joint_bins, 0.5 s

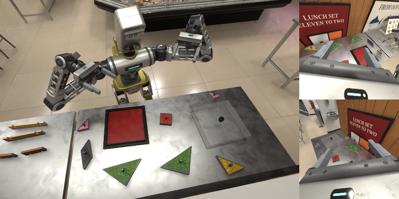R joints 74 64 -5 130 -80 79 16, 341 -193 1307, 72 64 -26, 69 -69 20, 110. L joints 89 59 -17 120 -75 89 20, 345 192 1325, 65 -66 -39, -73 -68 -7, 92. Torso joints 387. Base. Camera 812 -178 1782, -54 22 -81, 39 92 -1

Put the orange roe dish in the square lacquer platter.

128 128 128 128 128 128 128 255 79 144 130 162 122 108 125 102 128 128 128 128
